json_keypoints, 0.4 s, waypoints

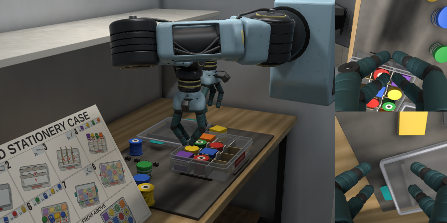R 482 -246 110, 0 0 -100, 18 98 0, 52, tips 19 -34 131, 19 34 131, -19 34 131, -19 -34 131. L 316 147 145, 0 0 -100, 91 41 0, 2, tips 19 9 131, 19 -9 131, -19 -9 131, -19 9 131. Base. Camera -291 1129 580, 54 -79 -30, -83 -56 -1
{"right": {"points": [481.9, -245.9, 230.0, 475.5, -281.2, 109.9, 488.2, -210.4, 110.0], "thumb": [18.9, -34.2, 130.7], "index": [18.6, 34.0, 130.8], "middle": [-18.6, 33.5, 131.0], "ring": [-18.6, -33.9, 130.8]}, "left": {"points": [315.8, 146.7, 264.7, 325.9, 151.5, 144.7, 306.0, 142.7, 144.6], "thumb": [18.7, 9.2, 131.1], "index": [18.6, -8.8, 131.1], "middle": [-18.6, -8.8, 131.3], "ring": [-18.6, 8.9, 131.4]}, "base": [0.0, 0.0, 0.000]}

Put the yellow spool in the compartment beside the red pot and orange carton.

{"right": {"points": [481.5, -245.4, 230.3, 475.2, -281.0, 110.3, 488.0, -209.6, 110.3], "thumb": [18.9, -34.4, 130.7], "index": [18.6, 34.3, 130.8], "middle": [-18.6, 33.6, 131.1], "ring": [-18.6, -33.5, 130.8]}, "left": {"points": [330.2, 202.2, 247.9, 345.9, 210.3, 128.0, 313.9, 198.6, 127.9], "thumb": [18.7, 16.7, 131.1], "index": [18.6, -15.9, 131.1], "middle": [-18.6, -16.2, 131.4], "ring": [-18.6, 15.7, 131.4]}, "base": [-0.1, -0.3, 0.000]}
